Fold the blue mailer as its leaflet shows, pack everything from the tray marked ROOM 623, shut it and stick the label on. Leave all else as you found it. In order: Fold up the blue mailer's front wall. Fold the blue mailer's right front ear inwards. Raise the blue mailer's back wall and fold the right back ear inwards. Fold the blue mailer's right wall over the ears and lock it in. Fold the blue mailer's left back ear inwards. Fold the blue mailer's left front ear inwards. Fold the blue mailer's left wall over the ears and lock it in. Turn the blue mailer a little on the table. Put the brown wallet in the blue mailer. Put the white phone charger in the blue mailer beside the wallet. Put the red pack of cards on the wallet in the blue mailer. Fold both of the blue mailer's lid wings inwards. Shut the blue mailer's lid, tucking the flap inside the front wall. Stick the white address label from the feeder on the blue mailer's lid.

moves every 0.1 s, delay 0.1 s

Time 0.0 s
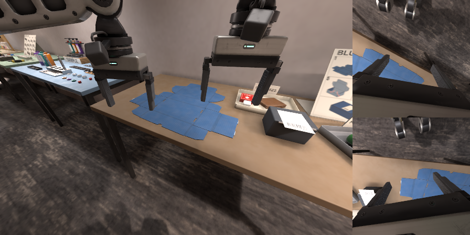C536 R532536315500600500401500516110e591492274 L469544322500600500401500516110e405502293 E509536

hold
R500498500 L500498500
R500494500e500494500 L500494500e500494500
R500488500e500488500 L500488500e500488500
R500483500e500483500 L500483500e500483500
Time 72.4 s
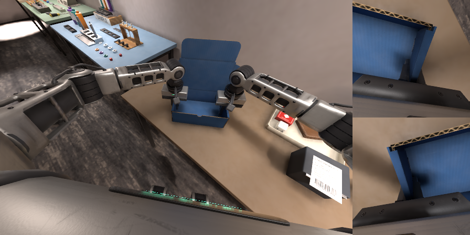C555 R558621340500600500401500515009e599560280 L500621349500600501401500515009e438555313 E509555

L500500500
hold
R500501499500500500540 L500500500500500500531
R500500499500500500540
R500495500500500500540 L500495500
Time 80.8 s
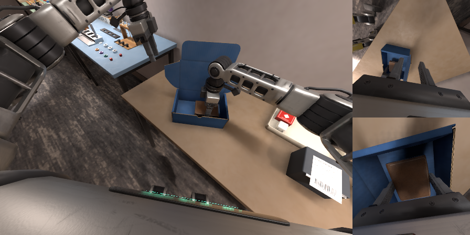C555 R537618342500600500485500401088e586557289 L479565371524597496515500599040e426530316 E509555

R501508500
hold
hold
R500499500500500500510
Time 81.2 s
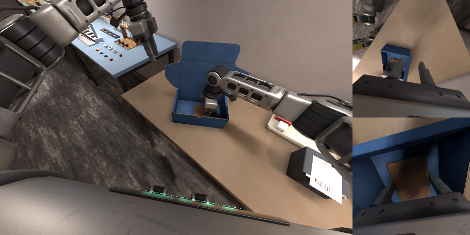C555 R538621342500600500486500401088e586558289 L479566371524597496515500599040e426530316 E509555

R500495500
R500478500
R500461500
R501452500
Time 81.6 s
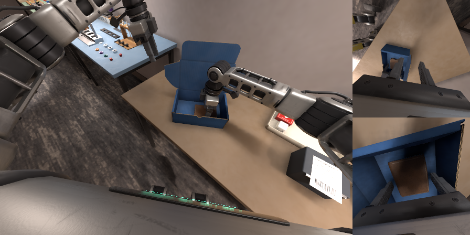C555 R538609342500600500486500401098e588555290 L479565371524597496515500599040e426530316 E509555

R505454498499499500500
R522470495499493500500
R538488491500488500500
R547499488500486500500e536493478
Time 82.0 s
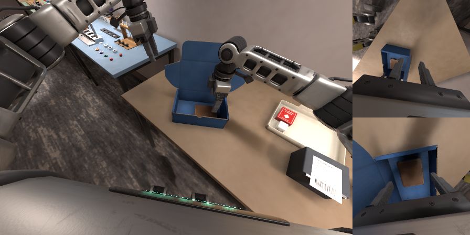C555 R549598339500600500498500400098e596549287 L479565371524597496515500599040e426530316 E509555

R549503487500485500500
R549504488500485500500
R548505488500485500500
R548504488500485500500
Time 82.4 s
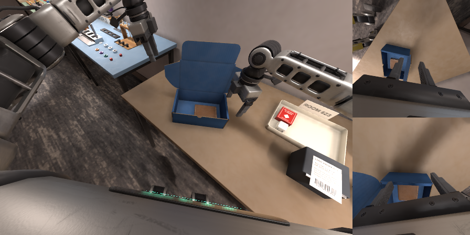C555 R568600334500600501518501402098e610547275 L479566371524597496515500599040e426530316 E509555

R549504488499485500500
R549504488499485499500
R549504488500485499500
R548504488500485500500
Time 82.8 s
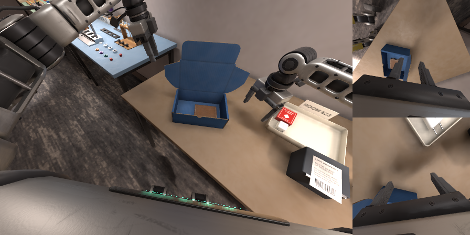C555 R590601329500600500540500408098e620545263 L479566371524597496515500599040e426530316 E509555

R548504488500485500500
R549504488500485500500
R549504488500485500500
R547504488500485500500
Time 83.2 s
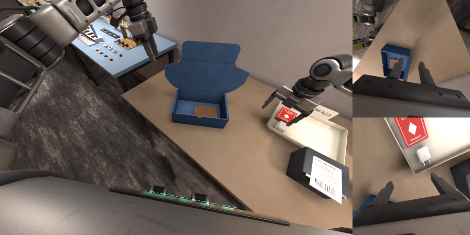C555 R611603324499600500560500420098e625543253 L479566371524597496515500599040e426530316 E509555

R543503489500486500500
R528502493500491499500e504494492
R510501498
R502500500
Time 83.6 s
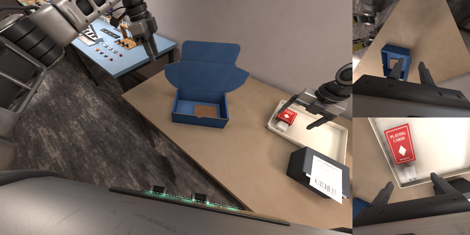C555 R624604320500600500570500429098e627540249 L479565371524597496515500599040e426530316 E509555

R500500500500500500500
hold
hold
R500500500500500500460
R500500500500500500460
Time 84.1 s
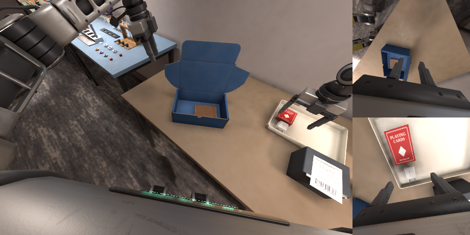C555 R624604320500600500570500429098e627540249 L479565371524597496515500599040e426530316 E509555

R500500500500500500460
R500500500500500500486
hold
hold
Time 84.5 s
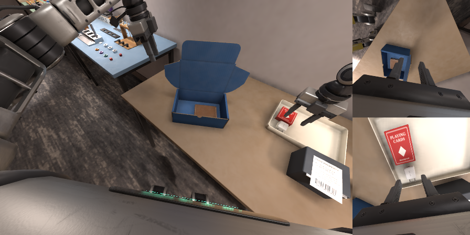C555 R624604320500600500570500429052e627540249 L479565371524597496515500599040e426530316 E509555

R500503500
R499519501
R498535502500499500500
R498537502
